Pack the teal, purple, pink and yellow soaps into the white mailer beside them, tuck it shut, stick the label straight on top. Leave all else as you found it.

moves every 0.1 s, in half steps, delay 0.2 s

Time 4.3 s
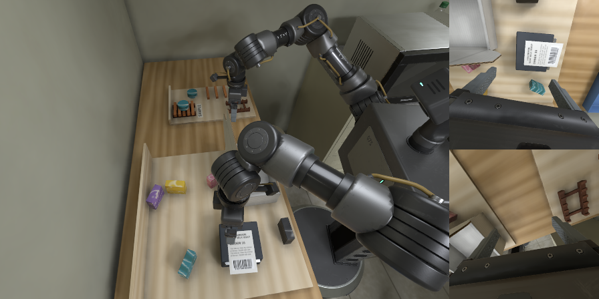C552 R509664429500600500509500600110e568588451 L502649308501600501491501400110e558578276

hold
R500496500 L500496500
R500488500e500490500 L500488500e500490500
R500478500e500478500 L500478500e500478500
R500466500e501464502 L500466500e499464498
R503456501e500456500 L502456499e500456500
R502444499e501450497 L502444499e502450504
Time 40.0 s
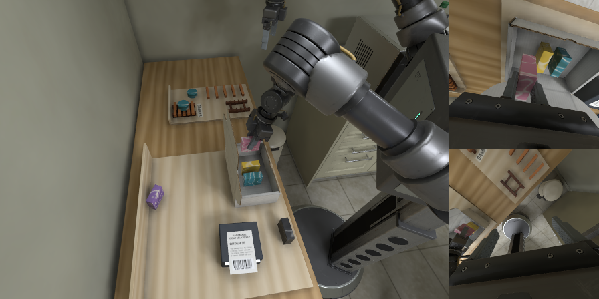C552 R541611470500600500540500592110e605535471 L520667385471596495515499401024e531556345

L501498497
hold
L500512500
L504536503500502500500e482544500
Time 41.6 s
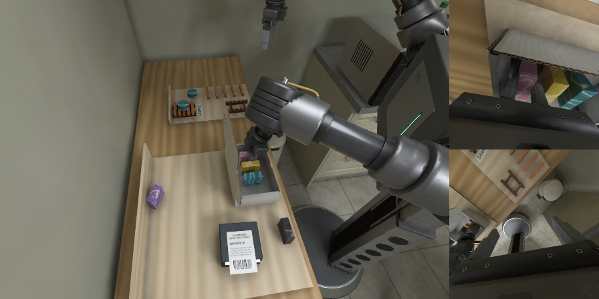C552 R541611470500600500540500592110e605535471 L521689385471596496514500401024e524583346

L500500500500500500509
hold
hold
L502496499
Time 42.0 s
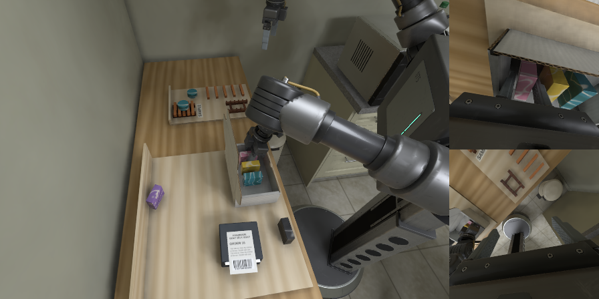C552 R542611470500600500540500592110e605535471 L521689385471596496514500401033e524583346

L502478499
L500454500
L500422500
L501400497502496499500
L509390482512476494500
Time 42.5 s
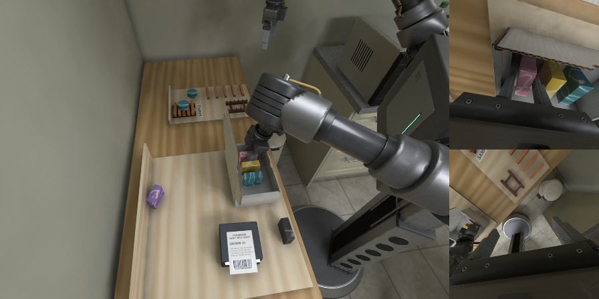C552 R541611470500600500540500592110e605535471 L521685385471596496514500401033e524580345

L515390465523454488500
L518392452528440485500
L515392447527438483505
L511394444525438483500
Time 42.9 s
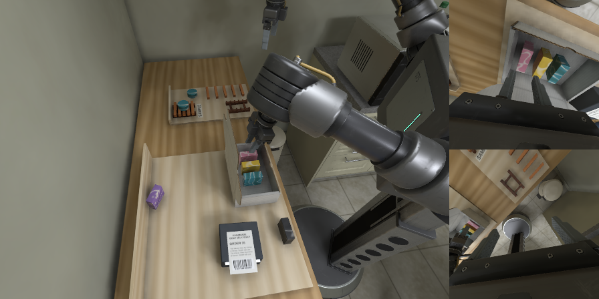C552 R542611470500600500540500592110e605535471 L522665383474597499528506404033e522565336

L507394444520440483510e501438389
L503392444518440484500e510438389
L495392446517440484506e519442393
L478396446517440484500e531438396
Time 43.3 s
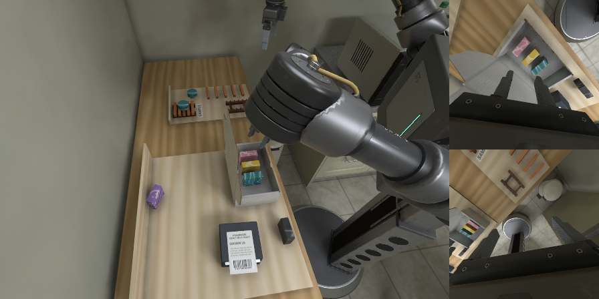C552 R541611469500600500540500592110e605535471 L524644372484598507565516426045e520553314

L461400448515442485507e534446405
L441410452513442486500e527464418
L423426457510442485507e520480440
L402450463509442486500e510492463
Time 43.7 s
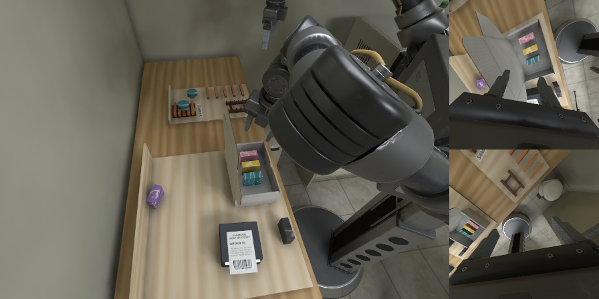C552 R542611470500600500540500592110e605535471 L521624362489599513590515458058e525541293

L388474471508444489506e501504484
L383502475506446490500
L382524478505446493507
L389544481505446493500
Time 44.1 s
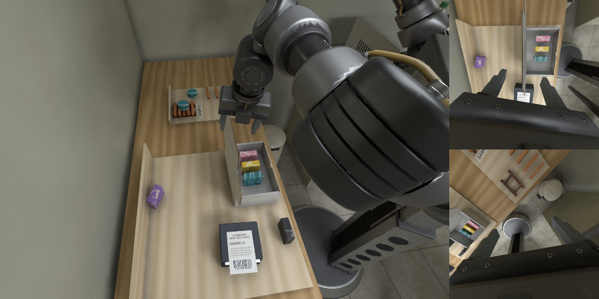C552 R542611470500600500540500592110e605535471 L504613355493598517600508496071e527539284

L396560482504448495500
L402574481505448497500
L409584482504448498500
L416592483502450499500
